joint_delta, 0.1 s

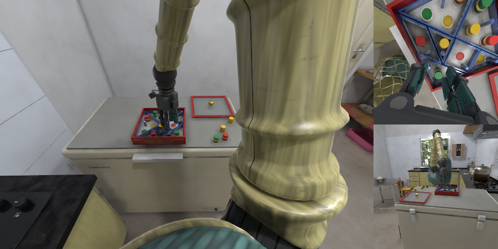R joints 164 3 -15 127 3 -36 -26, 551 -349 970, 1 0 -100, 15 -99 0, 42. Torso joints 528. Base. Head -43 40. Camera 113 -58 1386, 56 -52 -64, -68 -74 0

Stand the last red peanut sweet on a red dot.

R532537454532438510408500 B500500500
